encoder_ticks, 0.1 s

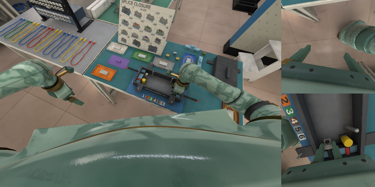R joints 20 47 -42 118 82 -114 25, 340 -253 57, 1 1 -100, 87 -49 1, 25. L joints 48 74 -65 127 98 -97 32, 331 326 145, 0 -1 -100, -76 -65 0, 110. Torso joints 400. Base. Camera 104 -6 613, 40 -4 -92, -10 -99 0
2279,2583,1566,3385,2983,756,2334,25,2597,2885,1306,3489,3167,939,2411,110,400,0,0,2048

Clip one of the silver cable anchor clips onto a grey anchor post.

2273,2579,1566,3373,2969,771,2319,0,2599,2882,1306,3487,3168,937,2412,110,400,0,0,2048
